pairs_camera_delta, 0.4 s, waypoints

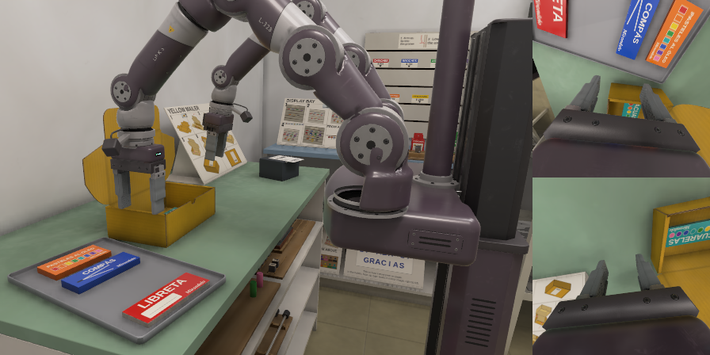R -152 -69 1127, -18 94 28, -31 22 -92, 50. L -254 54 773, -2 97 25, -93 -11 34, 71. Base. Camera 1161, 2 -97 -24

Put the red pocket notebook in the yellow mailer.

R: position x=+0 y=+0 z=+0 | L: position x=+67 y=+42 z=-115 rotation rx=-0.8 ry=+6.0 rz=+1.6 | base forward=+0 left=+0 turn_left=+0.0
